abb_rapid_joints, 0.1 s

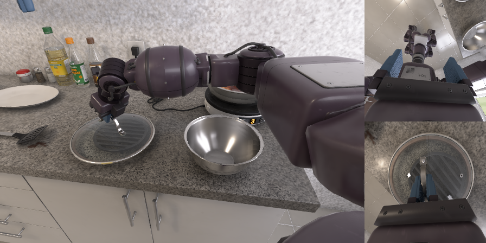R joints 81 56 -68 94 -115 64 -135, 739 -168 1007, 48 13 -87, 26 -97 0, 10. L joints 131 49 -72 103 -53 97 -93, 460 -9 1334, 0 0 -100, 0 -100 0, 94. Torso joints 216. Camera 191 -53 1342, 65 -49 -58, -60 -80 0
T_ROB_R: MoveAbsJ [81.0,56.1,-67.9,94.1,-115.3,64.3,-134.8], vmax, fine, tool0;
T_ROB_R: g_MoveTo 9.7;
T_ROB_L: MoveAbsJ [130.6,48.7,-72.0,102.6,-53.2,97.4,-93.1], vmax, fine, tool0;
T_ROB_L: g_MoveTo 94.0;
Set_torso [215.8];

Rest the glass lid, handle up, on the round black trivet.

T_ROB_R: MoveAbsJ [80.6,56.1,-68.0,94.2,-115.6,64.0,-134.7], vmax, fine, tool0;
T_ROB_R: g_MoveTo 0.1;
T_ROB_L: MoveAbsJ [130.6,48.7,-72.0,102.7,-53.2,97.3,-93.1], vmax, fine, tool0;
